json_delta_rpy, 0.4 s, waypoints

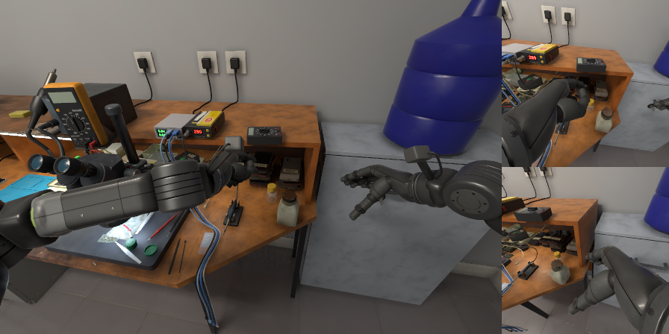R 583 -132 186, 5 63 -77, 100 0 7, 96, tips 15 -12 123, 21 106 124, 4 106 125, -13 107 122, -28 104 102. L 558 95 224, 38 -59 -72, -91 -39 -16, 0, tips 32 -78 94, 29 -110 121, 5 -40 64, -10 -37 59, -22 -37 55. Camera 161 18 542, 80 18 -57, 19 -98 -3

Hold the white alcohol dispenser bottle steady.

{"right": {"position": {"x": 46.5, "y": 46.9, "z": -65.2}, "rotation": {"roll": 22.0, "pitch": -2.3, "yaw": -0.2}}, "left": {"position": {"x": 13.2, "y": -54.9, "z": -77.5}, "rotation": {"roll": -24.2, "pitch": -7.3, "yaw": 12.3}, "thumb": {"thumb_x": 0.5, "thumb_y": -0.1, "thumb_z": 0.1}, "index": {"index_x": 0.0, "index_y": 0.2, "index_z": 0.1}, "middle": {"middle_x": 0.0, "middle_y": 0.2, "middle_z": 0.1}, "ring": {"ring_x": -0.1, "ring_y": -0.1, "ring_z": 0.0}, "little": {"little_x": 0.4, "little_y": 0.0, "little_z": -0.2}}}
